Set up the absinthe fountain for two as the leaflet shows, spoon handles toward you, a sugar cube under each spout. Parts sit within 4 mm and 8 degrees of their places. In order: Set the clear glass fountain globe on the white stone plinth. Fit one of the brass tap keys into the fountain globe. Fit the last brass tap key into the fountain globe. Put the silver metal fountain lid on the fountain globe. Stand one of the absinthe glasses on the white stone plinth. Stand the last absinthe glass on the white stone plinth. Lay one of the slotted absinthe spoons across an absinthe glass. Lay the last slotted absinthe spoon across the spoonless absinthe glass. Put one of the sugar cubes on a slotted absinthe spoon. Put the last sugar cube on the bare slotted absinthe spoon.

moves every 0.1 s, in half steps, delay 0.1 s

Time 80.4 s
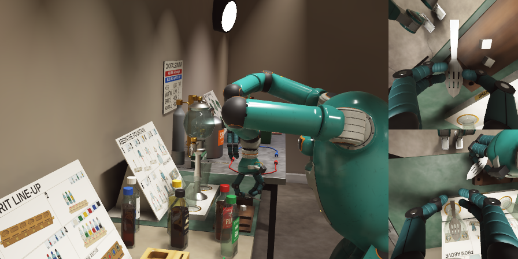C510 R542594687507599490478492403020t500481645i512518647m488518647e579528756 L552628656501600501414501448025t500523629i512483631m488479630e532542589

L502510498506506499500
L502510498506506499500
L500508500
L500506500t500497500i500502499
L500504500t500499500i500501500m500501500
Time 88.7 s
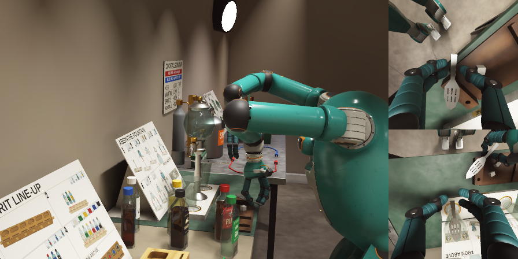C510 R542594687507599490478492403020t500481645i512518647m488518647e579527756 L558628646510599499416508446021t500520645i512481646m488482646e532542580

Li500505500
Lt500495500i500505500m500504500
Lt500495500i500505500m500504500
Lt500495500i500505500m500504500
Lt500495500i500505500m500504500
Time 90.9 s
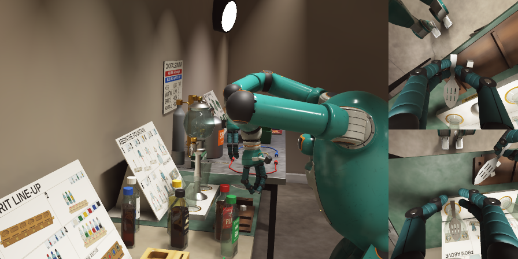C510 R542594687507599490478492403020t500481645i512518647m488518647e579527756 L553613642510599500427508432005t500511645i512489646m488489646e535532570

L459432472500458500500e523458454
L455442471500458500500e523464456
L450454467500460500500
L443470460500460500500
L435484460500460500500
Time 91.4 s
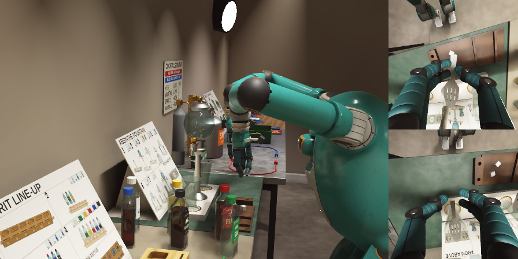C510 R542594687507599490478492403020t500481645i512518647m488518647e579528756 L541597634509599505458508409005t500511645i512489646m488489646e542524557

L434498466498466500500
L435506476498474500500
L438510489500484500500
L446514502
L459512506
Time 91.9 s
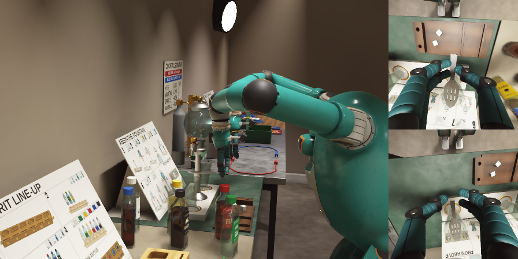C510 R542594687507599490478492403020t500481645i512518647m488518647e579528756 L522598627508599506482508402005t500511645i512489646m488489646e542527555

L473510506
L486504502
hold
L500500500
hold
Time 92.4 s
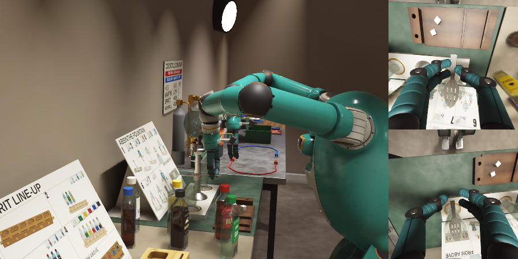C510 R542594687507599490478492403020t500481645i512518647m488518647e579528756 L518599628508599506482508402005t500511645i512489646m488489646e541528556

hold
L500506502501500504500
L498514502501498508500
L498514500
L498512500501500504500
L498510500
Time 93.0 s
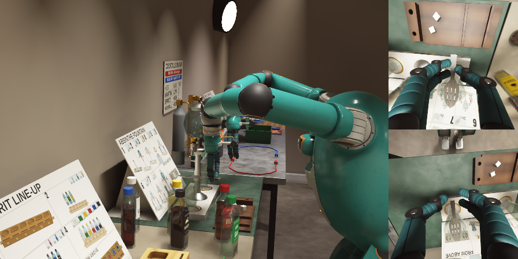C510 R542594687507599490478492403020t500481645i512518647m488518647e579528756 L517602628504600507482507402005t500511645i512489646m488489646e541529556

L500508500t500488495i500511496m500511495
Lt500496499i500504499m500504499
Lt500501500i500499500m500499500
Lt500502500i500498500m500498500
Lt500503499i500497500m500496500
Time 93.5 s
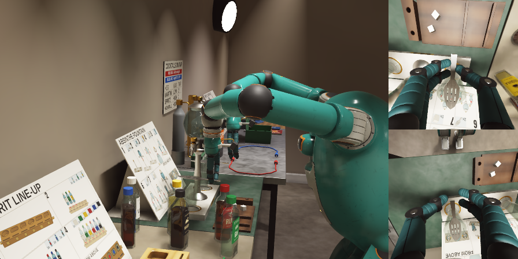C510 R542594687507599490478492403020t500481645i512518647m488518647e579528756 L517603628503600507482507402008t500513646i512487647m488488646e541529556

Lt500503500i500496500m500496500
Lt500505500i500495500m500495500
hold
Li500498500
hold
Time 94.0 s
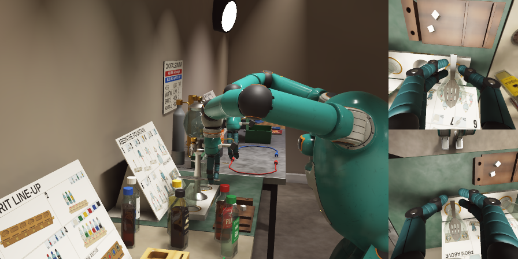C510 R542594687507599490478492403020t500481645i512518647m488518647e579528756 L517603628503600507482507402020t500519645i512482647m488482646e541529556

Lt500501500
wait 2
L506488499
L514476498e509480493
L529470493502500498500
L545470491t500503500i500497500m500497500
L558484493503506504500
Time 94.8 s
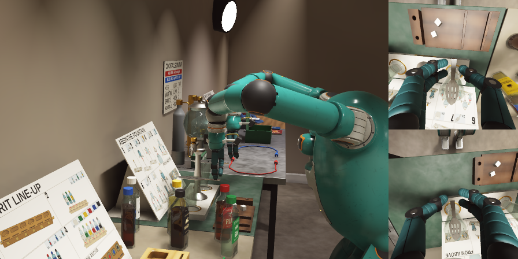C510 R542594687507599490478492403020t500481645i512518647m488518647e579528756 L525597627504600508482508402022t500520645i512481647m488481646e543525553

L563500500505516509500
L567522512510528515500
L564538522515540518500
L553546528519546519500
L537550531521546519500e496528490
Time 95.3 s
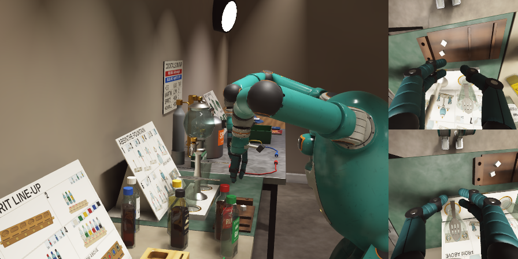C510 R542594687507599490478492403020t500481645i512518647m488518647e579528756 L541605632492597522449515415026t500522645i512479647m488479646e545528548

L516552536523546517500e493534495
L494552541525546514500e491542497
L480548542522540513500
R500498500 L475540536520534511500
L482528525515524506500
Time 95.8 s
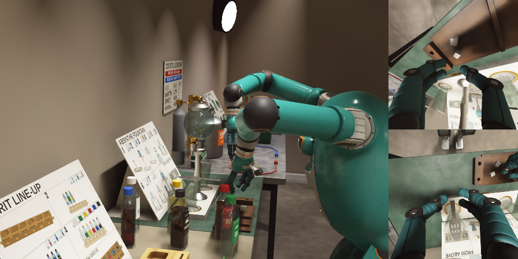C510 R542594687507599490478492403020t500481645i512518647m488518647e579528756 L539617643493590542421521442026t500522645i512479647m488479646e543539548

L488516514509514503500
L493506507
L498502502502500500500
hold
hold
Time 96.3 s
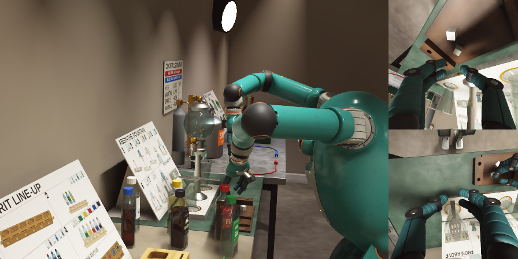C510 R542594687507599490478492403020t500481645i512518647m488518647e579528756 L538619645495588547417522448026t500522645i512479647m488479646e542541548

hold
L502514500
L502528498
L502538498
L500538498
L502530500e497514505
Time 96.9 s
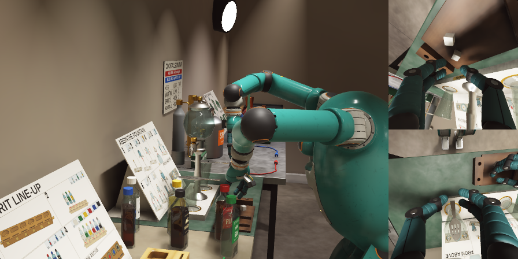C510 R542594687507599490478492403020t500481645i512518647m488518647e579528756 L538627644495588547417522448026t500522645i512479647m488479646e542546548

L502518500e497506505
L500508500
L500504500
hold
Lt500496500i500504500m500504500
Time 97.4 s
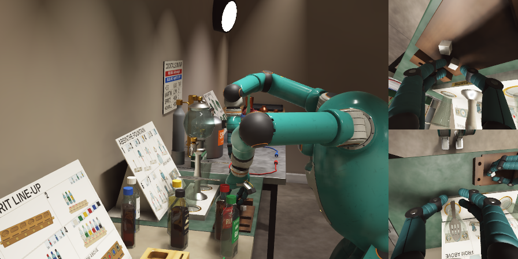C510 R542594687507599490478492403020t500481645i512518647m488518647e579528756 L538629644494588547417522448025t500522645i512479647m488479646e541547549

Lt500490500i500505500m500510500
Lt500495500i500505500m500505500
Lt500495500i500505500m500505500
Lt500497500i500505500m500504500
Lt500499500i500501500m500501500
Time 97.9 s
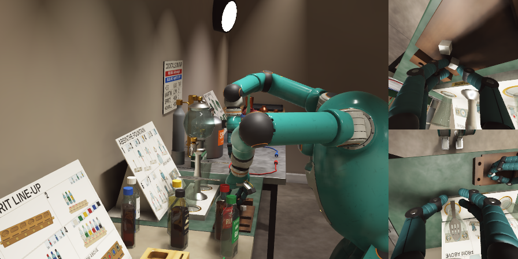C510 R542594687507599490478492403020t500481645i512518647m488518647e579528756 L538629644495588547417522448012t500515645i512485647m488486647e541547549

Lt500496499i500503499m500503499
Lt500495498i500504498m500503499
Lt500494498i500505498m500504499
hold
hold
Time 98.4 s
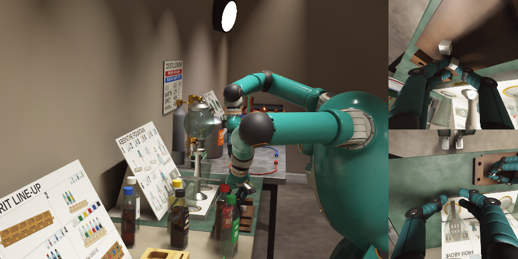C510 R542594687507599490478492403020t500481645i512518647m488518647e579528756 L538629644495588547417522448007t500512645i512485647m488490646e541547549

L500486500i500506498
L500470500
L504452497500504500500
L509436493500508500500
L514414488500510500500e523440476
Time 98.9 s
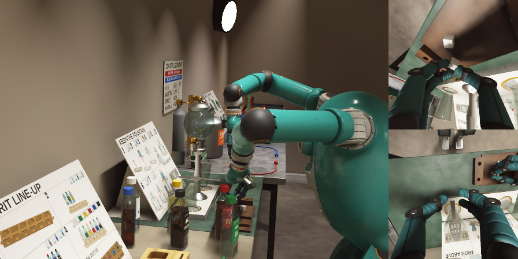C510 R542594687507599490478492403020t500481645i512518647m488518647e579528756 L539621644495588547416522450007t500512645i512485647m488492645e543541546

R500502498t500497500i500503500m500503500 L518396485500514498500e529436475
R502506488499496504500 L509390482500516498500e534442470
R504516471500492510500 L496398476500518498500e535456466
R504524447499486518500 L459418468500522500500e530476469
R508538424497482523500 L425450461500524500500e515498481
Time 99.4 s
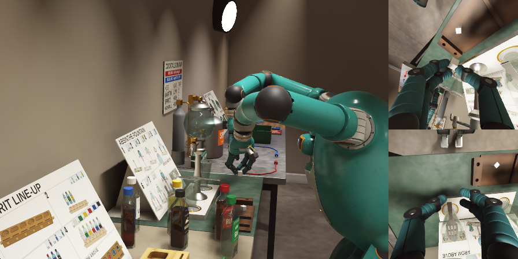C510 R543597681500599489485489402025t500478645i512521647m488520647e576528753 L538592638503588547409522465006t500512645i512485647m488492645e552527538

R508546406494478529500 L403482461500520498500e499510496
R510552393491472534500 L395508462500518498500
R511554391489472534500 L393522464500516500500
R512552393489472534500 L393522464500516502500
R510548405489476530500e464542439 L404524470500514502500
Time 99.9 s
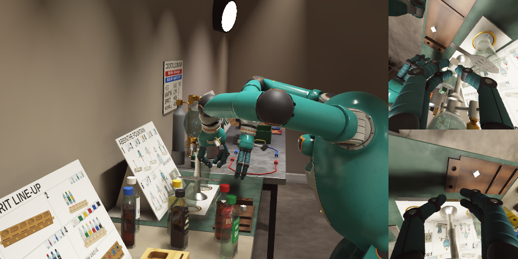C510 R545612653474594479513482403025t500478646i512521647m488521647e564537737 L509593627512588546405524481006t500512645i512485647m488492645e548533541

R506540424488480524500e474540451 L421522484500510502500
R504526449490486516500 L454518515500506502500
R504516471495492509500 L488518538
R502504486 L500504538
L504504526
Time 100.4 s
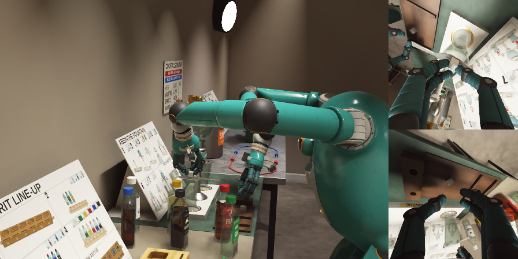C510 R546618640465589470527478406025t500478645i512521647m488521647e559544728 L499597630515588546404523486006t500512645i512485647m488492645e542538550

hold
L500502502500500500500
hold
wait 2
R498514502 L500504502500502500500
R499530504500498502500 L499510504500504498500
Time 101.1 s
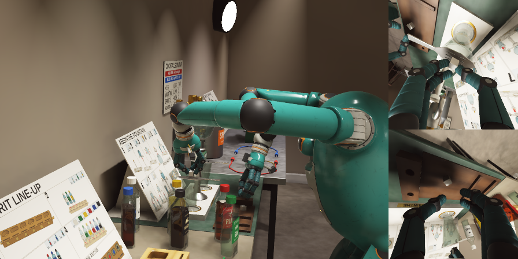C510 R546619640465589470527478406025t500478645i512521647m488521647e559545729 L499598632515588546404523487006t500512645i512485647m488492645e541538551

R498540502 L499510504
R498542502 L498506502
R500530500
R500520500 L500502498
hold
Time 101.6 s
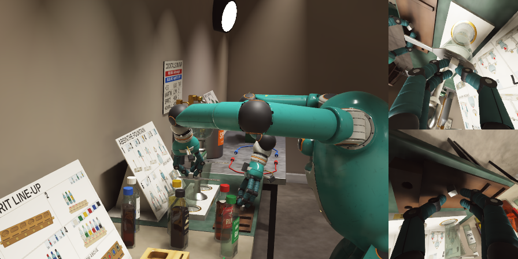C510 R546628640465588469528479406025t500478645i512521647m488521647e559552728 L499599632516588545404524488006t500512645i512485647m488492645e540539552

hold
Rt500504500i500496500m500495500 Lt500497499i500505498
Rt500505500i500495500 Lt500499500i500502500
Ri500495500m500495500 Lt500501500i500499500m500499500
Rt500505500i500495500m500495500 Lt500502500i500498500m500497500
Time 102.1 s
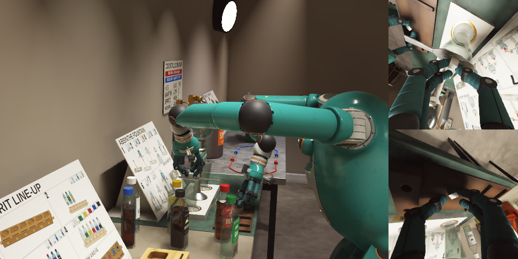C510 R546628640465588469528479406017t500482645i512517647m488516647e559552728 L499599632516588545404524488007t500513645i512485647m488492645e540539552

Rt500505500i500495500m500495500 Lt500504500i500496500m500496500
Rt500502500i500498500m500498500 Lt500504500m500496500
Rt500503499i500497499m500497499 Lm500495500
Rt500505498i500495498m500497498 Lt500502500i500501500m500496501
Lt500502500
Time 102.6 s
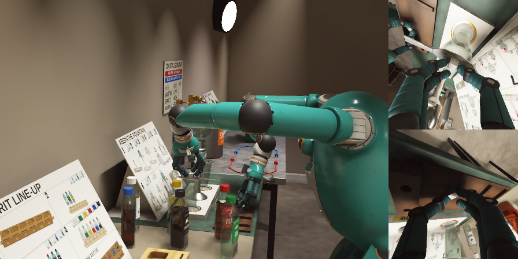C510 R546628640465588469528479406010t500486645i512514647m488512646e559552728 L499599632516588545404524488016t500517645i512481647m488486645e540539552

Rt500505498i500495498m500497499
Lt500502500m500499500
hold
hold
R500488500i500494498 L499488494
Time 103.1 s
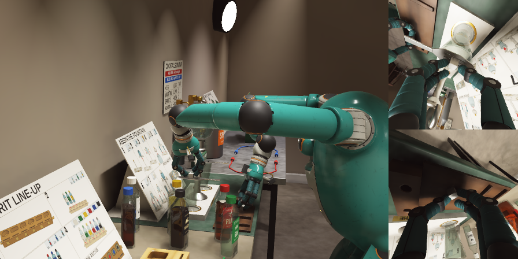C510 R546628640465588469528479406007t500487645i512514647m488509645e559552728 L499599632516588545404524488017t500518645i512483647m488484646e540539552

R501474504500498500500 L498476486498500502500
R495464519500494500500 L493468469m500499500
R487456536500488500500 L490470451t500504500i500495499m500494500
R483448557500482500500 L488476437t500513501i500487500m500486501
R476440577500476500500e554428585 L487486429t500515501i500485500m500484501
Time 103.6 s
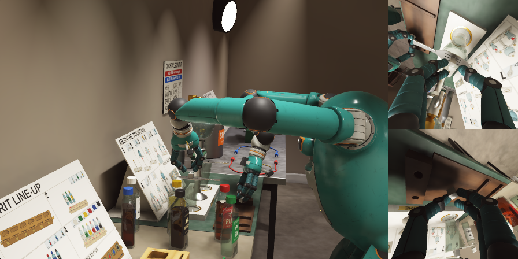C510 R544619646467588467534479409007t500487645i512514647m488509645e564542738 L497593624515588545403522488022t500520645i512481647m488482646e544536546

R475438587500474500500e566426587 L484494426t500512500
R473438587500474500500e569440576 L485496429m500493500
R475440587500474498500 L490502449
R473436587500472500500 L493500469
R473436587502472500500 L498498486
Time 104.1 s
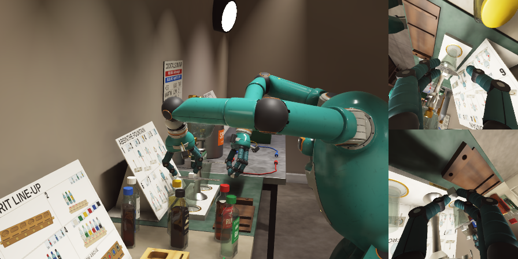C510 R536600671477588459557478421007t500487645i512514647m488509645e583528760 L494591606515588545403523488050t500534645i512468647m488467647e548536540

R473440587502472500500
R469446586500472500500
R461458587500470500500
R444488580502470500500
R429520566502470500500e467528485
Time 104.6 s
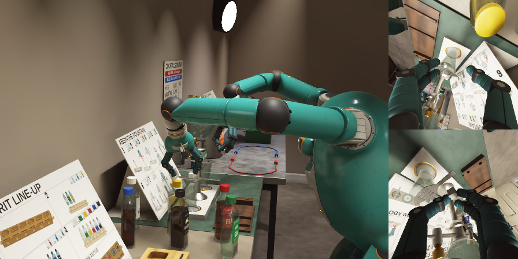C510 R526588695489588454576478439007t500487645i512514647m488509645e591530767 L494591605515588545403523488050t500534645i512467647m488467647e548536540

R432536541502474500500e453530473
R442536517502482500500e453528469
R462528488500490500500e461520472
R478516465500496502500
R489508465
